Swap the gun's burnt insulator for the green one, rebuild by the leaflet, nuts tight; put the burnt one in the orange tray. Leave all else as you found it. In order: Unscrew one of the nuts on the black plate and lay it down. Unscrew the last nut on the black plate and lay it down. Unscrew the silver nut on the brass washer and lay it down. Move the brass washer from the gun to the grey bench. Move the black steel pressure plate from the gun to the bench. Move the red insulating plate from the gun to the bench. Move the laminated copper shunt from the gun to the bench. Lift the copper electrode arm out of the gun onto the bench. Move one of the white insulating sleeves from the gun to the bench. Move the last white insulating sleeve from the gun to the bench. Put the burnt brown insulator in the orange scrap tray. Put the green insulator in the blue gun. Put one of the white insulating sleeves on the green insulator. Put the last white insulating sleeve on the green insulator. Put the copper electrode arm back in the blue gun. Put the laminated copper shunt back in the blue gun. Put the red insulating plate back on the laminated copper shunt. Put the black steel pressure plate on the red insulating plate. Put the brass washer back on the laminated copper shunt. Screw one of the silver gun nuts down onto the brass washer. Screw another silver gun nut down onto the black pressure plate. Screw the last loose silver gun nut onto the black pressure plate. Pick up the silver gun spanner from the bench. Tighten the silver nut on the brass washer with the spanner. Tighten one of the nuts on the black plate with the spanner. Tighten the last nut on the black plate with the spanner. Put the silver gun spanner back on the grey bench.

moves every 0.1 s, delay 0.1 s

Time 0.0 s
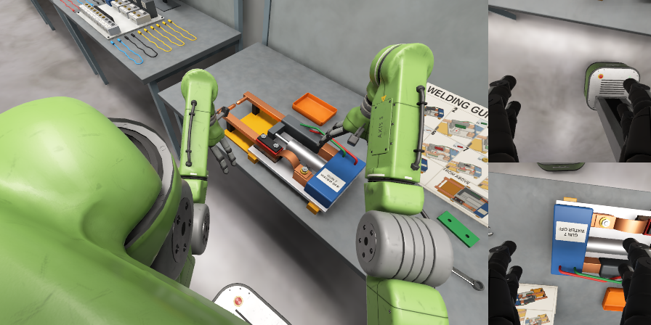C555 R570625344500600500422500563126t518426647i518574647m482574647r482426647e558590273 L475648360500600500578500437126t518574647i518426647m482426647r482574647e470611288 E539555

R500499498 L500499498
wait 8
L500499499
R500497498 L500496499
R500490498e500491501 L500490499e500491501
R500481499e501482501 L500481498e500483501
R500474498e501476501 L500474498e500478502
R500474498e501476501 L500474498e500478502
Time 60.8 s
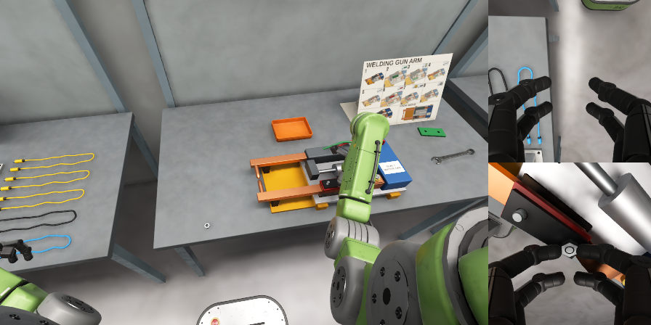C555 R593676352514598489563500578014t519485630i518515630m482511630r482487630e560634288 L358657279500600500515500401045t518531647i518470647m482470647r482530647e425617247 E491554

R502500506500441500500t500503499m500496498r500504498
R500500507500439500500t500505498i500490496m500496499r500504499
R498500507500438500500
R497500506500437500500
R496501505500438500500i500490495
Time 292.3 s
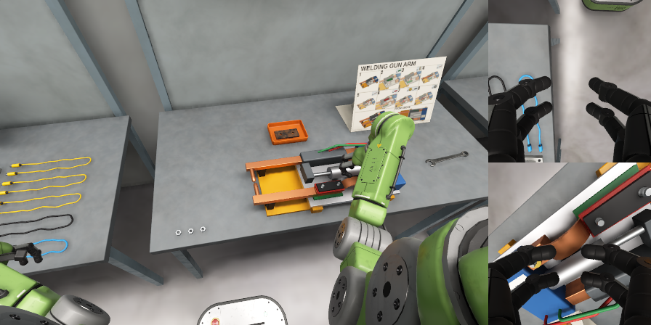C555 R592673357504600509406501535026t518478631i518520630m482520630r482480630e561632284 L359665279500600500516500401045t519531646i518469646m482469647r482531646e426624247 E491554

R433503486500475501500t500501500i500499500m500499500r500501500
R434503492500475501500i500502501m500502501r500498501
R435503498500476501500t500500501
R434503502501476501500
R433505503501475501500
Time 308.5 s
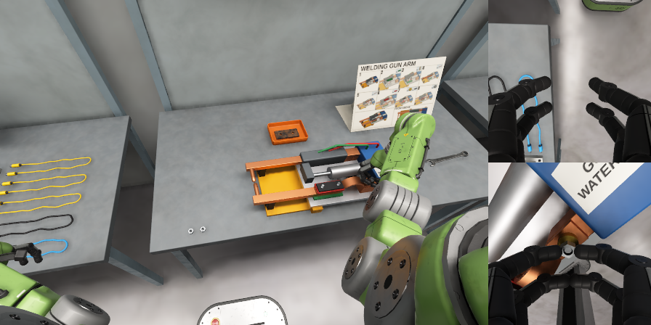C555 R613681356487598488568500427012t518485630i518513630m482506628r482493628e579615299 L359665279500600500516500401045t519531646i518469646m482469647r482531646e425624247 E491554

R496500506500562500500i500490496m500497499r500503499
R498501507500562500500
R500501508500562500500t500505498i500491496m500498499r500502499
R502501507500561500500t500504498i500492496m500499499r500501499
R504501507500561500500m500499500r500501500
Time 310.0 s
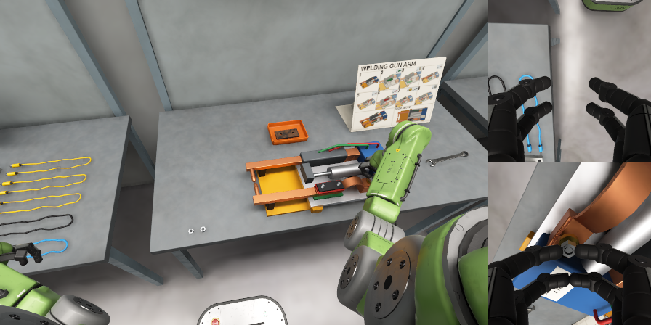C555 R620681362513599512434500575012t518486630i518514631m482507628r482493628e572631290 L359665279500600500516500401045t519531646i518469646m482469647r482531646e426624247 E491554

R504501490500562500500
R502501490500562500500t500503499
R500501490500562500500i500492496
R498501490500561500500m500499500r500501500
R497501491499559500500t500502499i500494497
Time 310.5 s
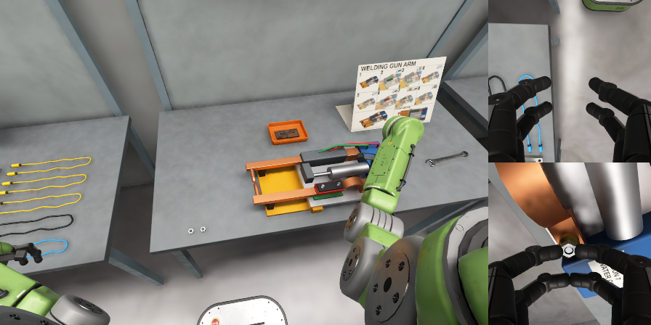C555 R620681357516598493546499589012t518486630i518514631m482506628r482493628e573629295 L359665279500600500516500401045t519531646i518469646m482469647r482531646e426624247 E491554

R498501494499539500500t500501500i500497499m500499500
R499500496500515500500t500499500i500501500m500500499r500500499
Rt500499500m500501499r500499499e500496500
R501501499500495500500t500498500i500502500m500502500r500498500
R502500502500476500500t500497500i500503500m500503500r500497500
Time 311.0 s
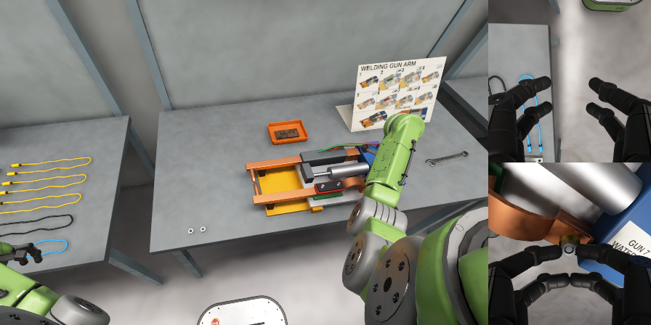C555 R620681356512598487572500570015t518484630i518515631m482507628r482492628e574627297 L359665279500600500516500401045t519531646i518469646m482469647r482531646e425624247 E491554

R503499505500454500500t500495500i500506500m500507501r500493501
R502499506500441500500t500495500i500507500m500511501r500490501
R502499507500439500500t500497500i500504500m500510502r500491502
R500499507500439500500i500501500
R499499507500439500500r500497501
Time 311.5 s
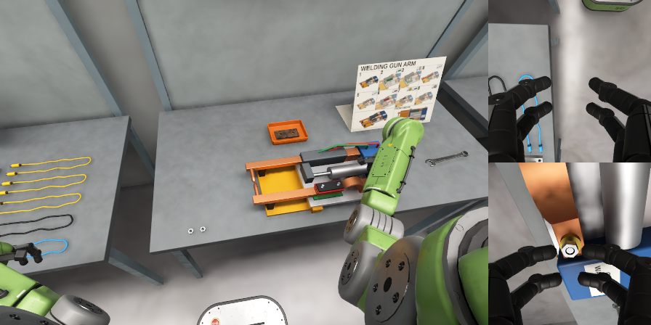C555 R621681360517598502486500599026t518479630i518521631m482519630r482481630e572630292 L359665279500600500516500401045t519531646i518469646m482469647r482531646e425624247 E491554

R497500506500438500500
R496500506501439500500
R493500505501439501500m500501500
R493499503500439500500
R492499501500439500500
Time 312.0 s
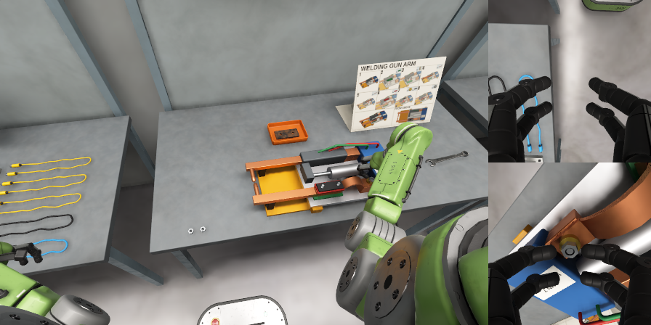C555 R618682364506599516406500533026t518479630i518521631m482520630r482480630e572630289 L359665279500600500516500401045t519531646i518469646m482469647r482531646e425624247 E491554

R492499500500439500500
R492499498500439500500
R493499496500439500500
R493500494500439500500
R494499493500439500500
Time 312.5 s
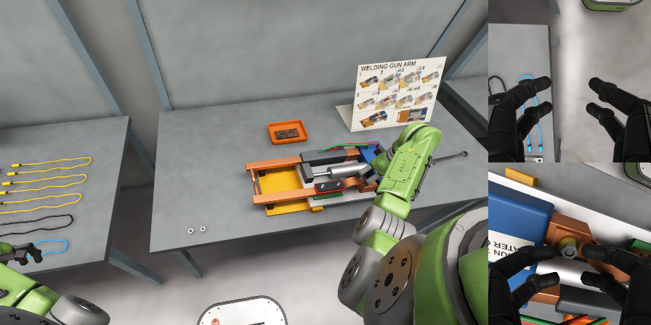C555 R613682363489599512426500432026t518479630i518521631m482521630r482480630e576625292 L359665279500600500516500401045t519531646i518469646m482469647r482531646e425624247 E491554

R495499492500438501500
R497499491500439501500
R499499491500438500500
R501499491500439500500
R502499491500439500500
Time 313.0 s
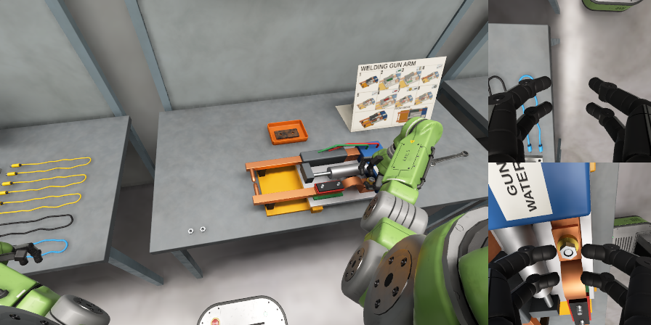C555 R612682358483598495525500403026t518479630i518521631m482521630r482480630e579617297 L359665279500600500516500401045t519531646i518469646m482469647r482531646e425624247 E491554

R504499491500439500500t500503500i500498500m500498500r500502500
R505499493500439500500t500505500i500495500m500493500r500504500
R506499495500441500500t500505500i500495500m500495500r500504500
R504499496500460500500t500504500i500495500m500495500r500504500
R502499497500483500500i500495500m500495500r500504500
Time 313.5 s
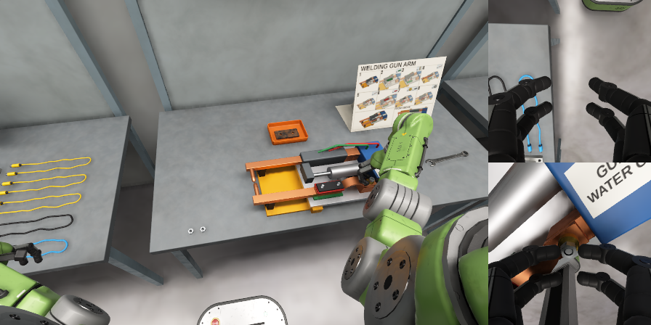C555 R615682355494598484593500463017t518484630i518516631m482516630r482483630e578612300 L359665279500600500516500401045t519531646i518469646m482469647r482531646e425624247 E491554

Rt500498500i500495500r500504500
Rt500499500i500499499m500499500r500501500
R500500499500503500500t500502499i500497498m500498499r500502499
R497500501500522500500t500504498i500494496m500495497r500505497
R494499503500545500500t500505497i500492495m500494496r500506496e504501499
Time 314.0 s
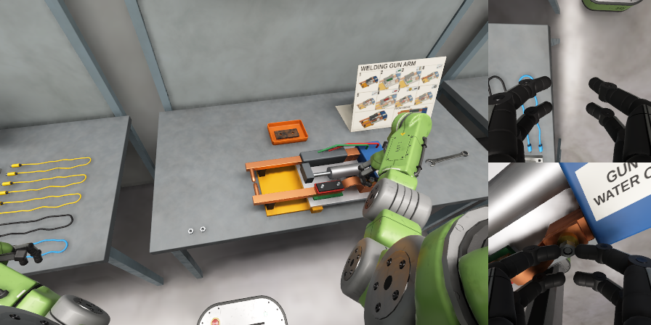C555 R614682355493598484591500459013t518484630i518513630m482510629r482488629e578612300 L359665279500600500516500401045t519531646i518469646m482469647r482531646e425624247 E491554

R494499504501558500500i500493496e504505496
R495499506501561500500t500506498i500490496m500496499r500504499
R496500507500562500500
R498500507500561500500
R500501507500562500500
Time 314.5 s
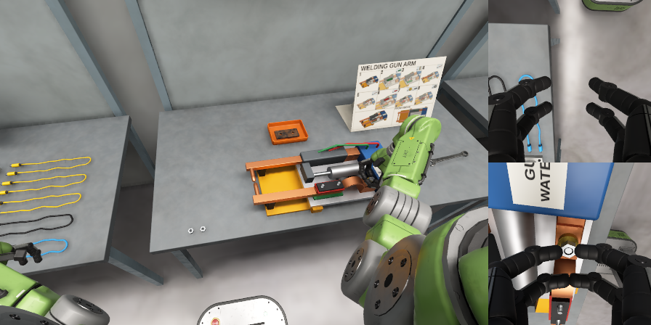C555 R612681359483599497519500402012t518485630i518513631m482506628r482493627e579616298 L359665279500600500516500401045t519531646i518469646m482469647r482531646e425624248 E491554

R502501507500561500500
R504501507500562500500
R505501506500562500500
R507501505501562500500t500504498i500491496m500499500r500501500
R508501503501561500500
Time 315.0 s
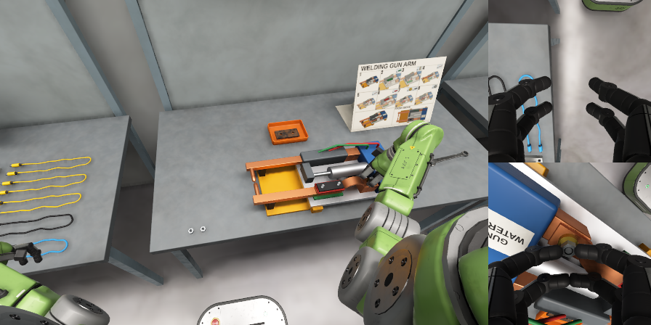C555 R614681363491599514416500446012t518486630i518513631m482506628r482493628e576626291 L359665279500600500516500401045t519531646i518469646m482469647r482531646e425624248 E491554

R509501501500561500500i500492496
R510501500500562500500t500503498m500500499
R510501498500562500500r500501500
R509501496500562500500t500503499r500500499
R508501494500562500500r500501500
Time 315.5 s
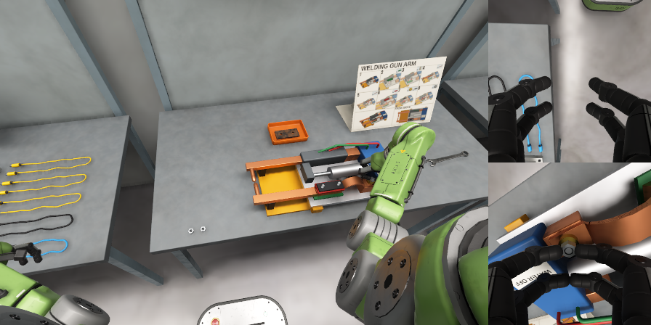C555 R619681363508599515413500550012t518486630i518513631m482507628r482493628e572630290 L359665279500600500516500401045t519531646i518469646m482469647r482531646e426624247 E491554

R507501493500562500500
R506501491500561500500t500504498i500490495m500498499r500502499
R504501490500561499500i500491495
R502501490500562499500r500501499
R500501490500561500500
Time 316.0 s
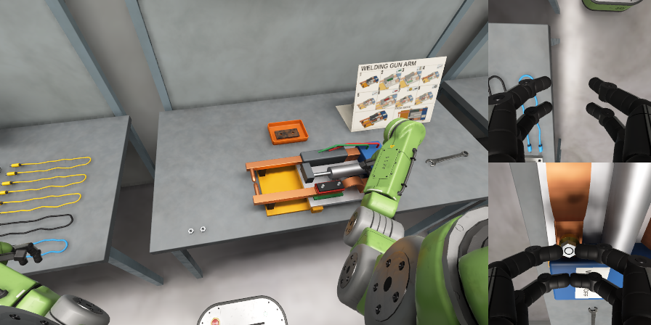C555 R621681359518598500504500600012t518486630i518513631m482506628r482493628e572629293 L359665279500600500516500401045t519531646i518469646m482469647r482531646e426624247 E491554

R498501490500561500500
R497501491500559500500t500503499i500492497
R498501493500539500500t500501500i500497499m500499500
R499500496t500499500i500501500m500501500r500499500
Rt500499500
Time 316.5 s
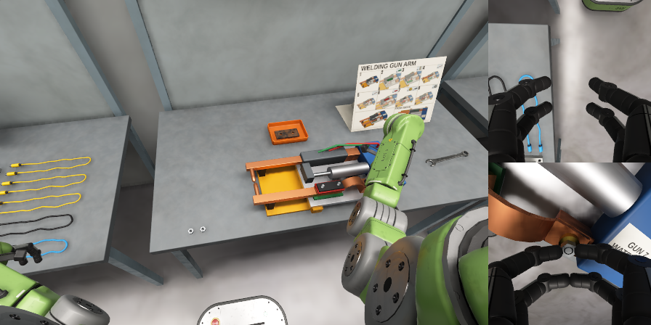C555 R620681356512599488573499568012t518485630i518513631m482506628r482493628e574627297 L359665279500600500516500401045t519531646i518469646m482469647r482531646e425624247 E491554

R501501499499495500500t500498500i500502500m500502500r500498500
R502500502500476500500t500497500i500503500m500503500r500497500
R503500505500454500500t500495500i500505500m500507501r500493501
R503499506500442500500t500495500i500506500m500510502r500490502
R502498507500439500500t500497500i500504500m500509502
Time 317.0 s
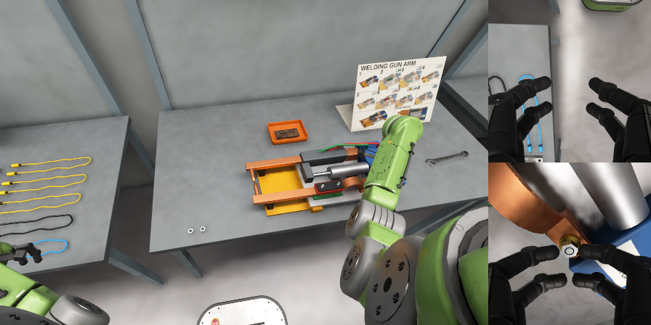C555 R620682358516598493538500592021t518481630i518518631m482512628r482487628e573628295 L359665279500600500516500401045t519531646i518469646m482469647r482531646e425624247 E491554

R500499507500439500500m500507502r500494502
R498499507500439500500
R497500507500438500500
R496500506500438500500
R494499505501439500500
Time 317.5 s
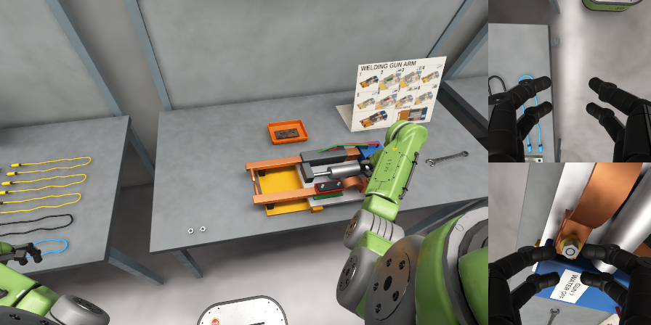C555 R620682362514599511436501577026t518479630i518521631m482520630r482480630e571630291 L359665279500600500516500401045t519531646i518469646m482469647r482531646e425624247 E491554

R492499503500439501500
R492499501500439500500
R492499500500439500500
R492500497500439500500
R493499496500439500500
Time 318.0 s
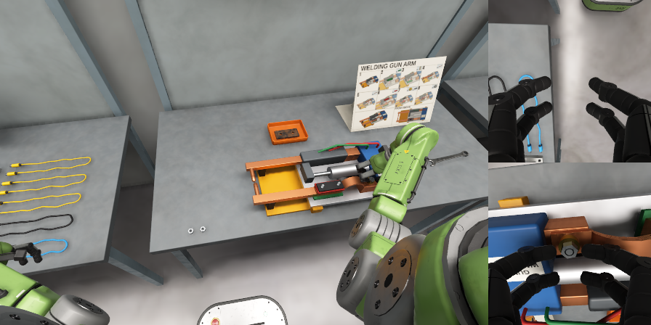C555 R615682364495599516405500469026t518479630i518521631m482520631r482480631e575627290 L359665279500600500516500401045t519531646i518469646m482469647r482531646e425624247 E491554

R493499494500439501500
R494499493500439501500
R496499492500439500500
R497500491500438500500e506481511
R499499491500438500500
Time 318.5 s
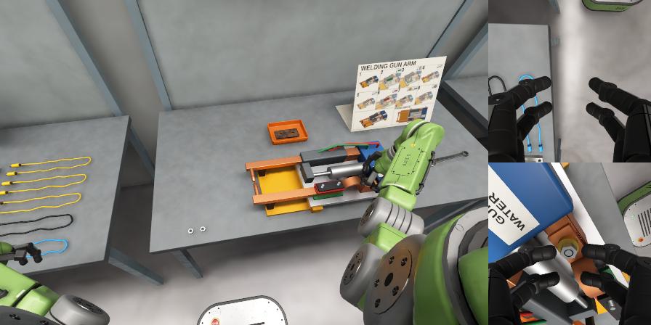C555 R612682360483599503483500402026t518479630i518521631m482520630r482480631e578621295 L359665279500600500516500401045t519531646i518469646m482469647r482531646e425624247 E491554

R500499491500439500500
R502500491500439500500
R504498492500439500500t500503501i500497500m500498500r500502500
R506499493500439500500t500506501i500495500m500495500r500505500
R506499494500441500500t500506500i500495500
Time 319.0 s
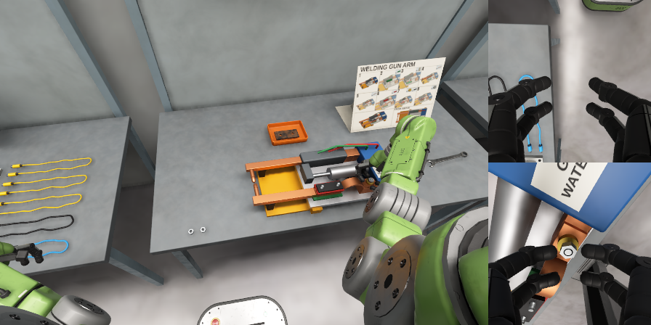C555 R614683356489598486579500438021t518482631i518519631m482518631r482482631e579614300 L359666279500600500516500401045t519531646i518469646m482469647r482531646e425624247 E491554

R504499496500460500500i500495500m500495500r500505500
Rt500498500i500495500m500495500r500505500
R501499498500497500500t500498500i500499500m500499500r500501500
Rt500501498i500497497m500498498r500502498
R500500499t500504498i500494496m500495497r500505497
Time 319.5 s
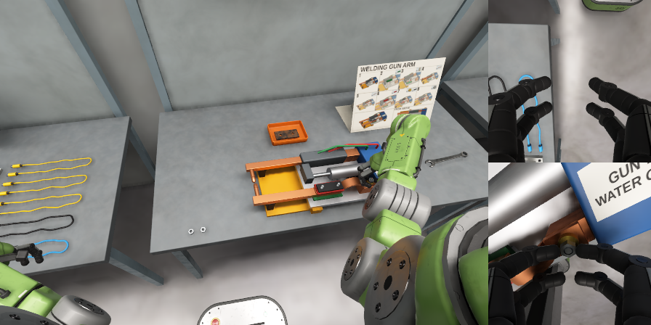C555 R615683355495598483595500470015t518483630i518514631m482513630r482487630e578612300 L359666279500600500516500401045t519531646i518469646m482469647r482531646e425624247 E491554

R499500500500503500500t500505497i500493495m500494496r500506496
R497499501500522500500t500504498i500494497
R494499503500545500500t500506498i500492497m500496498r500504498
R494499505500558500500m500497500r500503500
R495500506500561500500i500491497
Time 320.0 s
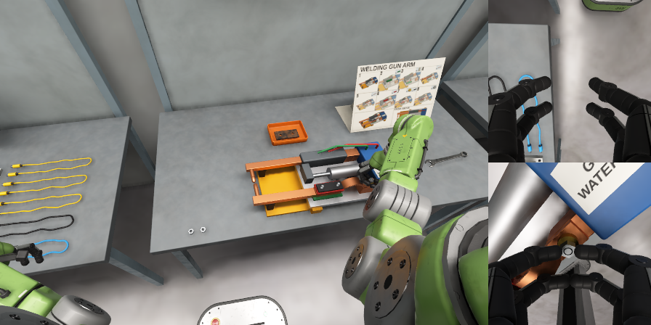C555 R613683356487598488568500426012t518485630i518513630m482507627r482493627e579615300 L359666279500600500516500401045t519531646i518469646m482469647r482531646e426624247 E491554

R497500507501562500500
R498501507501562500500
R500501507500561500500
R502501508500561500500
R504501507500562500500
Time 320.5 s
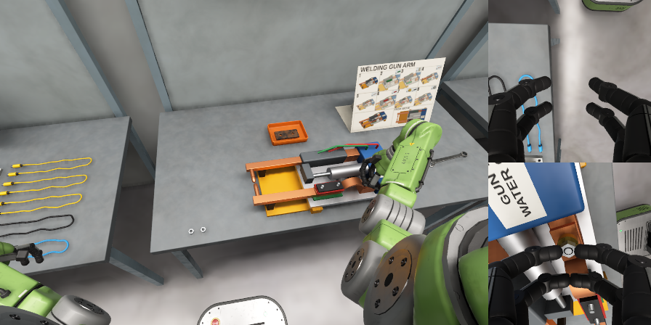C555 R612683361484599506467500406012t518486630i518513630m482507627r482493627e578623294 L359666279500600500516500401045t519531646i518469646m482469647r482531646e426624247 E491554

R506501506500562500500
R507501505500562500500
R508501503501562500500
R509501501501562500500
R510501500500562500500
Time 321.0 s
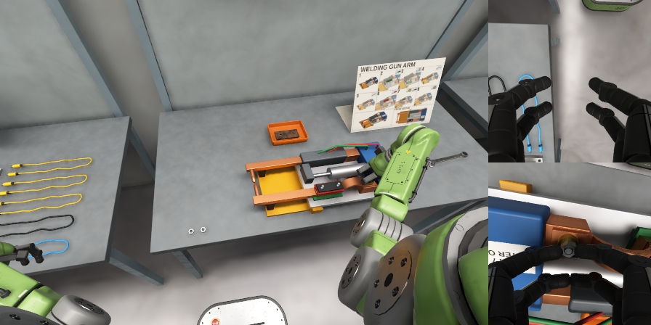C555 R616683364498598517401500487012t518486630i518513631m482507627r482493627e574629290 L359666279500600500516500401045t519531646i518469646m482469647r482531646e426624247 E491554

R510501497500561500500
R509501496500561500500
R508501494500561500500i500492496
R507501492500562499500
R506501491500562499500r500501500
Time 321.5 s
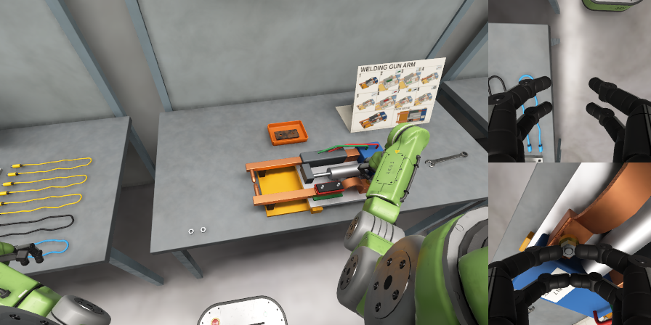C555 R620683362514599510442500582012t518486630i518514631m482507627r482493627e572631290 L359666279500600500516500401045t519531646i518469646m482469647r482531646e426624247 E491554

R504501490500562500500t500503499m500499500
R502501490500561500500
R500501490500561500500
R498501490500562500500
R497501491500559500500i500493497
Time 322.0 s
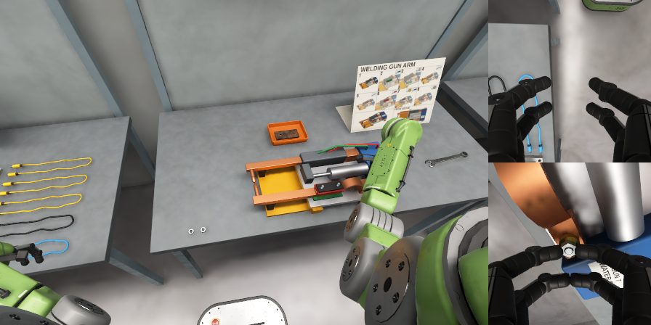C555 R620683357515599493546499589012t518486630i518514631m482507628r482493628e573629295 L359666279500600500516500401045t519531646i518469646m482469647r482531646e426624247 E491554

R498501494499539500500t500501500i500497499m500499500r500501500
Rt500499500i500501500m500501500r500499500
R500501498500501500500
R501501498500495500500t500498500i500503500m500502500r500498500
R502500501500476500500t500497500i500503500m500503500r500497500
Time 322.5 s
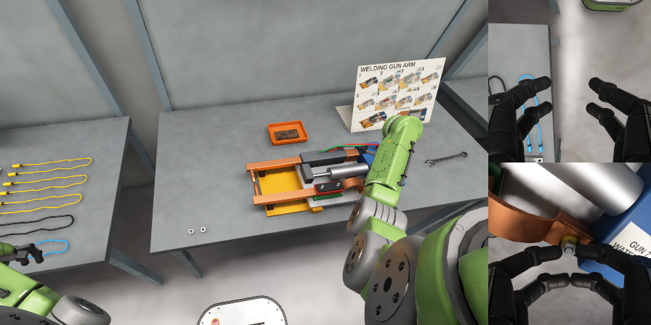C555 R620683356512598487573500569014t518485630i518514630m482508628r482492628e574627297 L359666279500600500516500401045t519531646i518469646m482469647r482531646e426624247 E491554

R503500505500454500500t500495500i500506500m500507500r500493500
R503499507500441500500i500507500m500510501r500490501
R501499507500439500500i500504500m500509502r500491502
R500498507501439500500i500501500m500506502r500494502
R499499507501438500500
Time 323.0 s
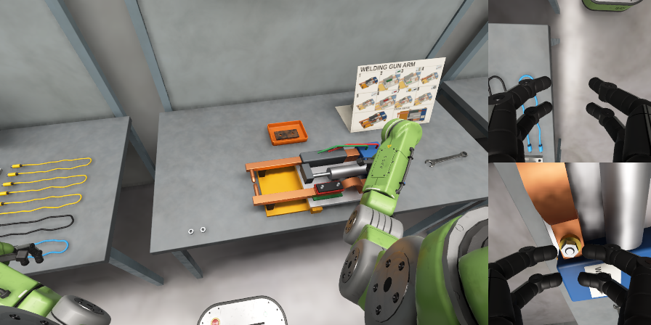C555 R621683360517598502485500599026t518480630i518521630m482519630r482481630e571630292 L359666279500600500516500401045t519531646i518469646m482469647r482531646e426624247 E491554

R497500507500439500500t500500501m500502501r500498501
R495500506500439500500
R493500504500439500500
R493499503500439500500
R492499501500439500500
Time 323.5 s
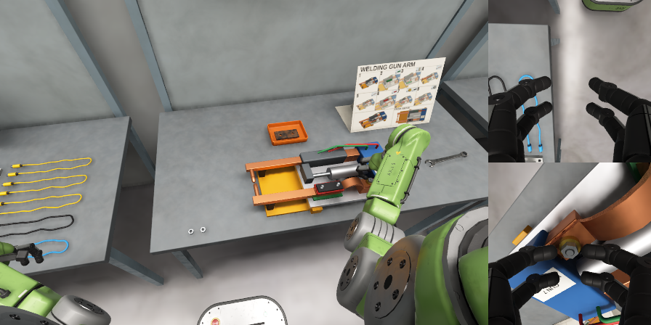C555 R618683363508599515410500543026t518479631i518521630m482520631r482480631e572631289 L359666279500600500516500401045t519531646i518469646m482469647r482531646e425624247 E491554

R492499500500439500500
R492500497500438500500
R492501496500439500500i500501501
R493500495500439501500
R494500493500439500500
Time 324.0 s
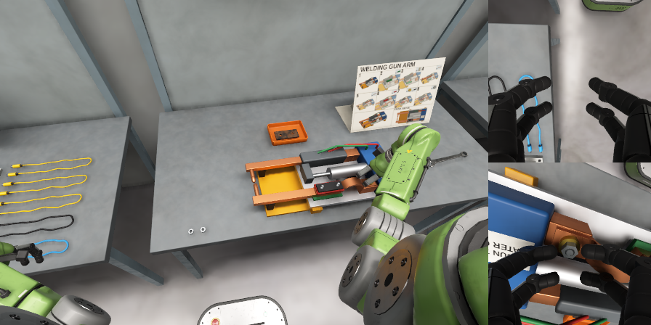C555 R614683363490599514420500441025t518479631i518521631m482519630r482480631e575627291 L359666279500600500516500401045t519531646i518469646m482469647r482531646e425624247 E491554

R496500491501439500500
R497500490500438500500
R499500491500438500500m500502501
R500500491500439500500
R502499492501439500500
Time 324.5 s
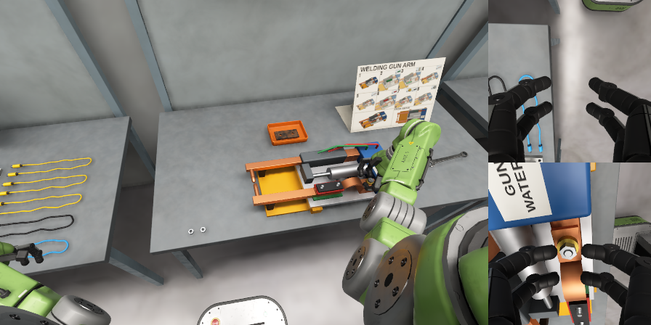C555 R612684358483598495525500403025t518480631i518521631m482521631r482480631e579619297 L359666279500600500516500401045t519531646i518469646m482469647r482531646e425624247 E491554

R504499492500438500500t500503500i500497500m500498500r500502500
R505500492500439500500t500505500i500495500m500495500r500505501
R506500493500441500500i500495500m500495500r500504501
R504500495500460499500t500504500i500495500m500495500r500505501
R502500497500483499500t500498500i500495500m500495500r500505500
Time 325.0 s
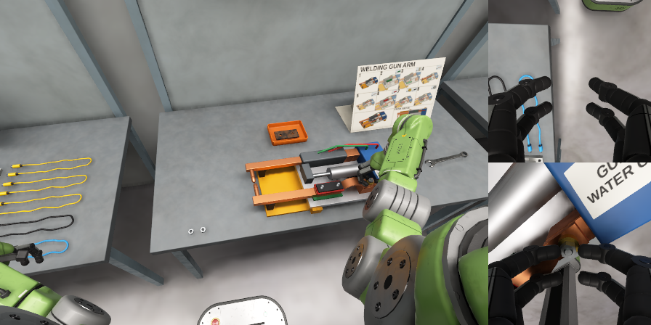C555 R615683355493598484593501463017t518484631i518516631m482517631r482484631e579614300 L359666279500600500516500401045t519531646i518469646m482469647r482531646e425624247 E491554

Rt500498500i500498500m500497500r500502500
R500500499t500501498i500497498m500497498r500502498
R499500500500503500500t500505497i500494496m500495496r500505496
R497500501500522500500t500509495i500487492m500488493r500512493
R495499503500545500500t500513493i500481488m500483489r500517489
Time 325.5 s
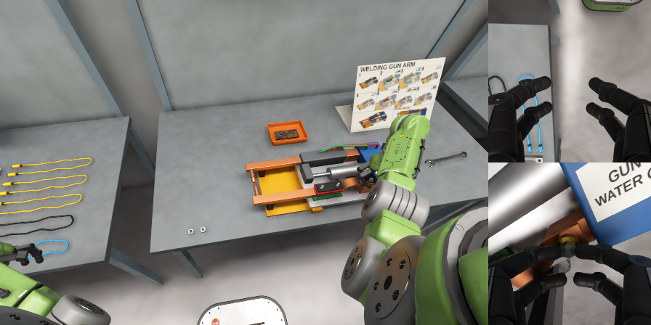C555 R614684355493598484591500459013t518485630i518513630m482508627r482492627e578614300 L359666279500600500516500401045t519531646i518469646m482469647r482531646e425624247 E491554

R494499504500559500500m500487492r500513492
R495499506500561500500t500515491i500477485m500485491r500515491
R497499507500562500500t501517490i500475483m500482489r500518489
R498499508500562500500t501518489i500473481m500481487r500519487
R501499508500562499500
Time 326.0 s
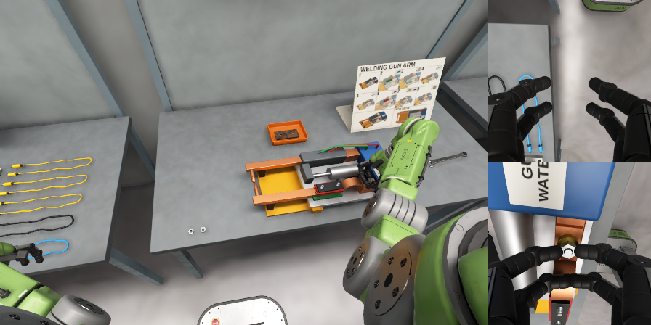C555 R612683359482598498509500400011t519486630i518513631m482506627r482495627e579620297 L359666279500600500516500401045t519531646i518469646m482469647r482531646e426624247 E491554

R503500508500562499500i500472480
R505500507501562500500
R507500505501562500500
R508500504500562500500
R509500503500562500500
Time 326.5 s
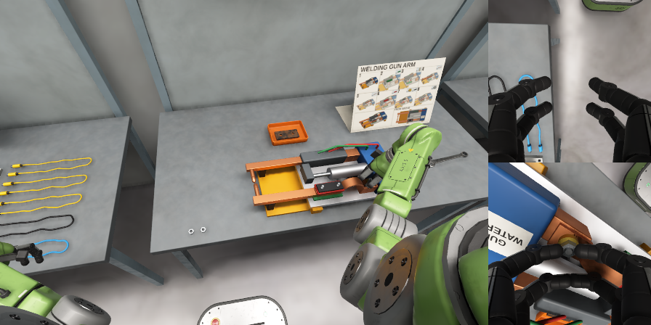C555 R614683363490598515415500447011t519486631i518513631m482506627r482495627e576628291 L359666279500600500516500401045t519531646i518469646m482469647r482531646e426624247 E491554

R510500500500562499500
R510500499500562499500
R509501497500562500500
R509500495500562500500
R508501493500562500500i501472478
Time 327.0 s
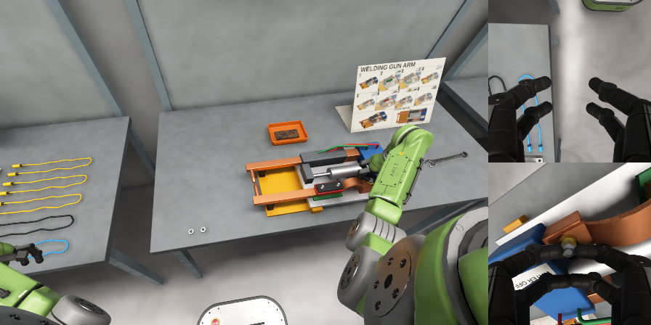C555 R619683363508599515414499551011t519486631i518513631m482506627r482495627e572631289 L359666279500600500516500401045t519531646i518469646m482469647r482531646e426624247 E491554

R507501492500561499500
R505500490499561499500
R503500490499561500500
R501501491500552500500
R500500492500540500500
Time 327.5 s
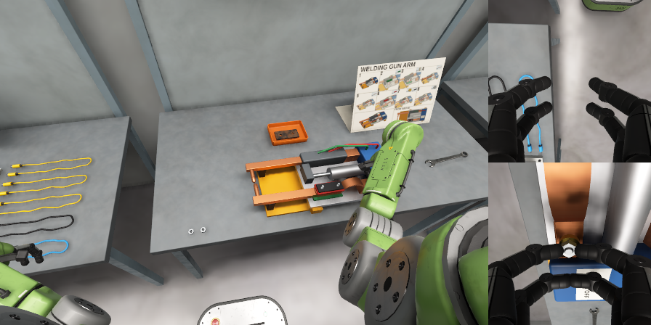C555 R621683360517599501493500600011t519486631i518513631m482506627r482495627e572631292 L359666279500600500516500401045t519531646i518469646m482469647r482531646e426624247 E491554

R500500493500533500500
R499500494500532500500
R499500494500532500500
R498500494500532500500
R498500495500532500500i501472478
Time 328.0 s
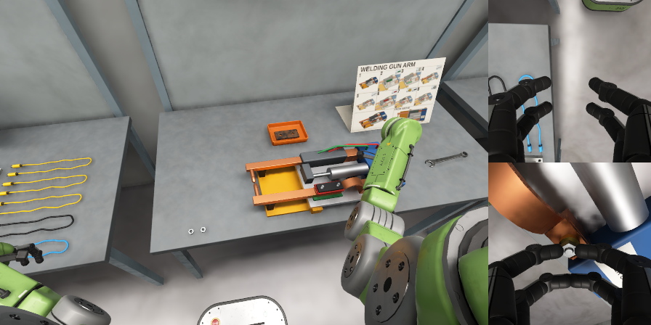C555 R620683357515599491556500583011t519486631i518513631m482506627r482495627e573629296 L359666279500600500516500401045t519531646i518469646m482469647r482531646e426624247 E491554

R497500495500530500500i501471478
R498500496500521500500i501471478
Ri502472478
Rt499518488i502472478
Ri502471478
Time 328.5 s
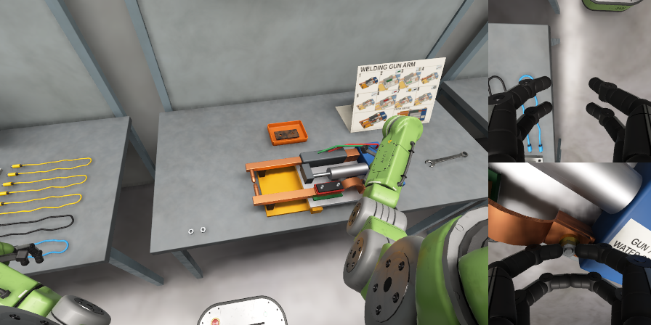C555 R619683356511599487577500564012t519486631i518514632m482506627r482495627e574627297 L359666279500600500516500401045t519531646i518469646m482469647r482531646e426624247 E491554

Rt499515491i501476483m500485490r500515490
R500501499500498500500t500506497i501490495m500494497r500506497
R501500499500495500500t501500500i500499500m500499500r500500501
R501500499500492500500t501499500i500501500m500501500r500499500
R501500499500492500500t501497500i500502500m500502500r500498500
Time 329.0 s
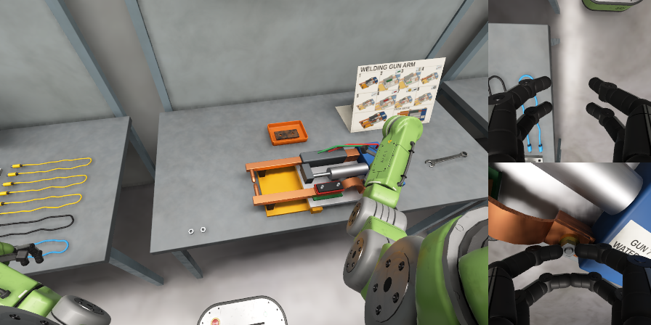C555 R620683356512599488574500568013t519485631i518514632m482507628r482494628e574628297 L359666279500600500516500401045t519531646i518469646m482469647r482531646e426624247 E491554

R500499500500495500500t500497500i500502500m500502499r500498499
R500499499t500495500i500505500m500506500r500494500
R500499499500499500500t500495500i500508499m500510502r500489502
Ri500505499m500510503r500489503
Rt500499499i500502499m500507502
